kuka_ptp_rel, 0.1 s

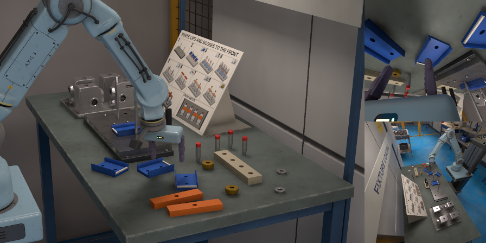R joints 21 31 19 119 -10 30 -62, 516 -25 65, 12 14 -98, -77 64 0, 69. Torso joints 521. Base. Camera -53 -1456 707, 39 86 -33, 91 -41 0

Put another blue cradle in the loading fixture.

PTP_REL {A1 4.16, A2 1.64, A3 2.23, A4 -1.97, A5 -1.26, A6 2.23, A7 -6.42}
